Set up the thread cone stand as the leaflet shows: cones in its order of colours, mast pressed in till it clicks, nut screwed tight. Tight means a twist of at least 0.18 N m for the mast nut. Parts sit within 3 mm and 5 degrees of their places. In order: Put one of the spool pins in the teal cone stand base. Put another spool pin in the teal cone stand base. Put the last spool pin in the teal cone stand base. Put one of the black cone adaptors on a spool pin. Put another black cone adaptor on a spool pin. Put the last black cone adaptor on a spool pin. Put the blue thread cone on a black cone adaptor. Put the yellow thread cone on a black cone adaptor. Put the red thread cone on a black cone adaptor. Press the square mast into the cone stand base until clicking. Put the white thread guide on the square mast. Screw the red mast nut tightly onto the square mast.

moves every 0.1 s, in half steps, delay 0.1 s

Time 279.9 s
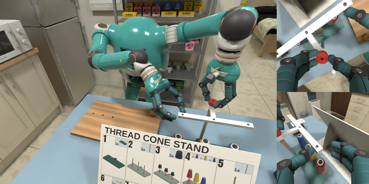C537 R527588338552553433421500439034t500474646i512525647m488525647e444578426 L559582347501600500446500584019t500519645i512483647m488483647e595535411

L500500500503608500500e500502500
L500500500501600498500t500494498i500506498m500506498
L498500499500562500500t500498499i500502499m500502499
Lt500501500i500499500m500499500
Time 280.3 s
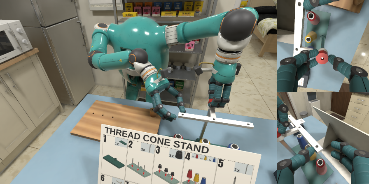C537 R527588338551553433421500439034t500474646i512525647m488525647e444578426 L559583347501600500517500599019t500519646i512483646m488483647e595536411

L500500500t500502500i500497500m500498500
L500500500500492500500t500503500i500496500m500496500
L500500500500454500500t500503500i500496500m500496500
L500500500500414500500
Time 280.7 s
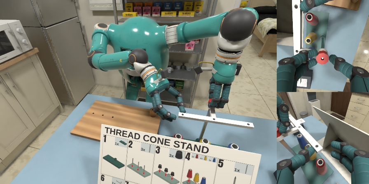C537 R527588338551553433421500439034t500474646i512525647m488525647e444578426 L559582347501600500506500600027t500523646i512479647m488479647e595536411

L498500499500396500500i500498500m500498500e496492502
L498500499498392499500
L500500500498392499500
L500502500498394499500
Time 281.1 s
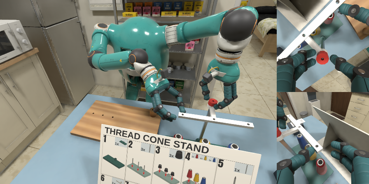C537 R527588338552553433421500439034t500474646i512525647m488525647e444578426 L559582347501600501441500581029t500524646i512477647m488477647e594535411

L500502500497394500500e499490504
L498500499497392500500
L500498500498392499500
L500500500500392500500
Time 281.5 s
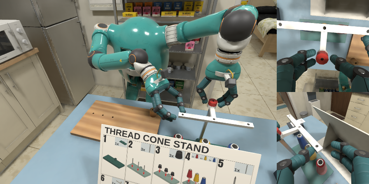C537 R527588338552553433421500439034t500474646i512525647m488525647e444578426 L559583347501600500401501513030t500524646i512477647m488477647e594533412

L501500498499392502500
L501500498497394500500e498490503
L500500500498394499500
L500498500498392499500
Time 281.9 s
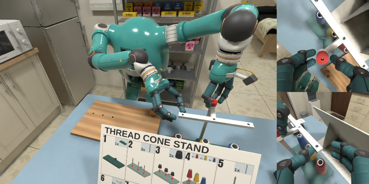C537 R527588338551553433421500439034t500474646i512525647m488525647e444579426 L559583347501600500429501430030t500524646i512477647m488477647e593532412

L501500498498392499500
L501500498500392500500
L500500500499394502500e498490503
L500500500497394500500
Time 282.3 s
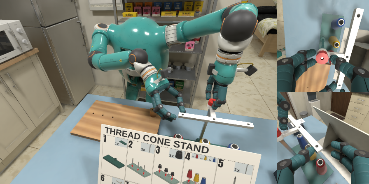C537 R527588338551553433421500439034t500474646i512525647m488525647e444578426 L559583347501600501501501400030t500524646i512477647m488477647e593531412

L502500501498394499500
L502502501500392500500
L500500500498392499500e495488503
L500500500498392499500
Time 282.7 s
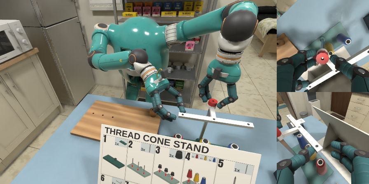C537 R527588338551553433421500439034t500474646i512525647m488525647e444578426 L559583347501600500573500432030t500524646i512477647m488477647e593529413

L499498502498394499500
L502500501500392500500
L502500501499392502500
L500500500497392500500t500495500i500504500m500505500e496488505
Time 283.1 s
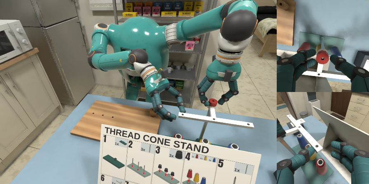C537 R527588338552553433421500439034t500474646i512525647m488525647e444578426 L559583347501600501600499496030t500524646i512477647m488477647e592528413

L499500502498394499500i500505500
L499498502498402499500t500494500i500505500m500506500
L500500500500438500500t500499500i500505500m500506500
Lt500498500i500501500m500501500
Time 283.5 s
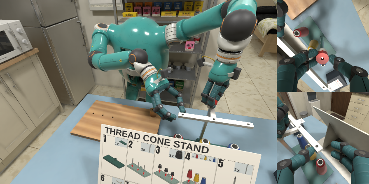C537 R527588338552553433421500439034t500474646i512525647m488525647e444578426 L559583347501600501577499564022t500520646i512481647m488481647e591526414

L500500500500496500500t500495498i500502499m500503498
Lt500491497i500504499m500505498
Lt500489496i500506498m500507497
L500500500500508500500
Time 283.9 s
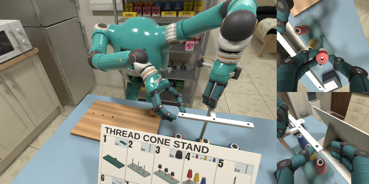C537 R527588338551553433421500439034t500474646i512525647m488525647e444578426 L559583347501600501574498568020t500520646i512482647m488482647e591526414

L498500499500546500500i500506498m500507498
L498500499502586501500
L500500500502604501500e501502498
L498500499502608501500
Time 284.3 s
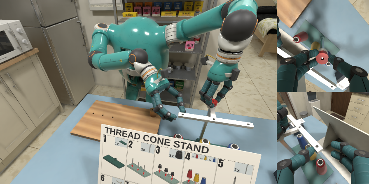C537 R527588338551553433421500439034t500474646i512525647m488525647e444578426 L559583347501600501595499531019t500519646i512483646m488483647e592527414

L498500499500608500500
L498500499500608500500
L498500499503608500500
L498500499503608500500
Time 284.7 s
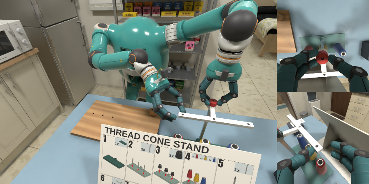C537 R527588338551553433421500439034t500474646i512525647m488525647e444578426 L559583347501600500588499452019t500519646i512483646m488483647e593529413

L498500499500608500500e501504498
L498500499500608500500
L499500502503608500500
L499500502503608500500
